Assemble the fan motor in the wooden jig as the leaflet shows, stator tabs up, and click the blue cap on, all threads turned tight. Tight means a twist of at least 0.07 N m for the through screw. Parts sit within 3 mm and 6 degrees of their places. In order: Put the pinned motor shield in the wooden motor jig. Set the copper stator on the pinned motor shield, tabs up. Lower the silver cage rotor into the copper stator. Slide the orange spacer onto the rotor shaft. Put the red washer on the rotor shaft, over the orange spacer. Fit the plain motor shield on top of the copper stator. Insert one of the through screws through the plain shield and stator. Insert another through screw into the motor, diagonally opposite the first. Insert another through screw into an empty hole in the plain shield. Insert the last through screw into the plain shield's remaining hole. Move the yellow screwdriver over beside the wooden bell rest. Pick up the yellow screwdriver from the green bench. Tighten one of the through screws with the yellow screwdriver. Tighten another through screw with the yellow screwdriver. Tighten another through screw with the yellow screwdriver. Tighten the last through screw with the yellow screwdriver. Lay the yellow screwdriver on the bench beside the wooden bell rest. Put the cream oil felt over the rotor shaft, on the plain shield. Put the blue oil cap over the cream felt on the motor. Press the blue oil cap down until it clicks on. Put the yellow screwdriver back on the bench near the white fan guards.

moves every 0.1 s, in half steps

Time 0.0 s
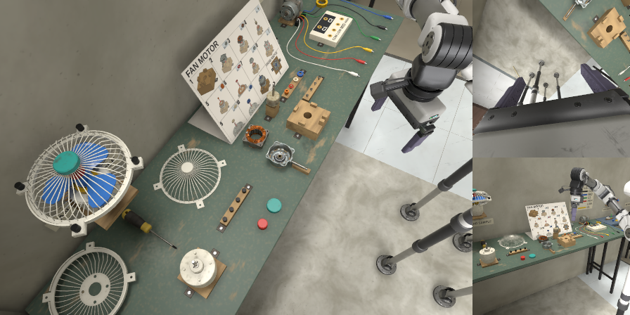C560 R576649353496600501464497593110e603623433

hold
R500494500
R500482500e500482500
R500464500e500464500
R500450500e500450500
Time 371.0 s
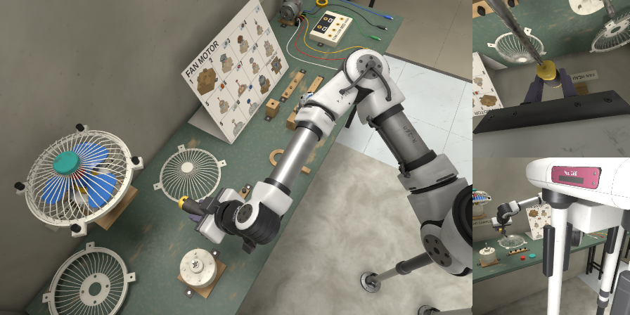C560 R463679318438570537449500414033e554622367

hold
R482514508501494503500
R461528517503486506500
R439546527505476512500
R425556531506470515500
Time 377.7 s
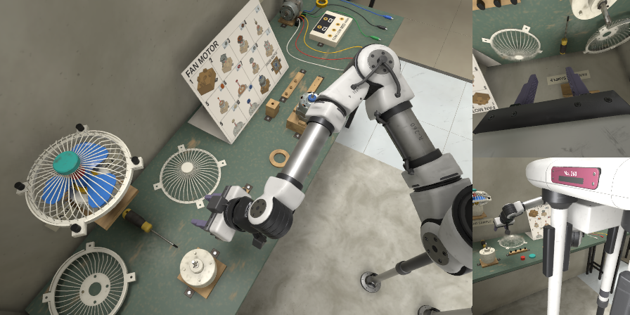C560 R466677318433567532457501410057e560621369

hold
hold
hold
hold
hold
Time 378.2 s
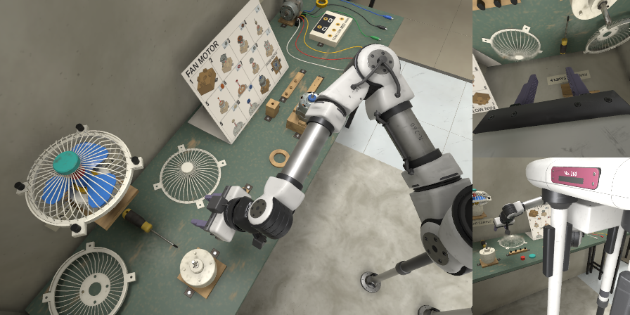C560 R466677318433567532457501410057e560621369

done
